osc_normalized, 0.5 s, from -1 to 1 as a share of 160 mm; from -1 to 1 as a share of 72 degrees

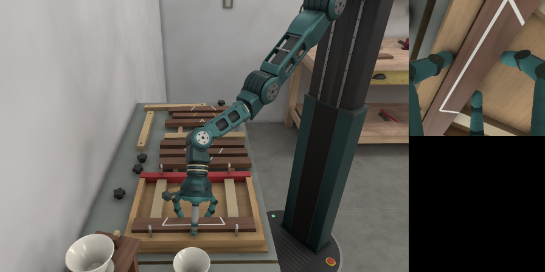R 653 82 55, 10 1 -99, -58 -82 -7, 73, tips 0 -45 152, 39 22 152, -39 23 152. Base. Camera 1008 629 739, -50 -69 -52, -81 59 -1

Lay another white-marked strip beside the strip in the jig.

[0.001, 0.001, 0.112, 0.000, 0.000, 0.000, 0.02, 0.000, 0.000, 0.000, 0.000, 0.000, 0.000, 0.000, 0.000, 0.000, 0.000, 0.000, 0.000]
